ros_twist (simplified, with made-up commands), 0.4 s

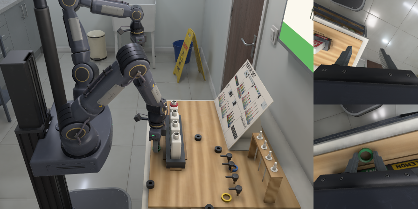R 380 -91 28, -1 0 -100, 26 97 0, 36. L 320 329 294, 0 0 -100, -23 97 0, 67. Base. Camera 292 -1119 907, 7 84 -53, 100 -9 0

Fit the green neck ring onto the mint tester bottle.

right_twist: {linear: {x: 0.007, y: 0.001, z: 0.164}, angular: {x: 0.00, y: 0.00, z: 0.00}}
right_gripper: {position: 0.024}
left_twist: {linear: {x: 0.000, y: 0.000, z: 0.000}, angular: {x: 0.00, y: 0.00, z: 0.00}}
left_gripper: {position: 0.067}
cmd_vel: {linear: {x: 0.000, y: 0.000}, angular: {z: 0.000}}
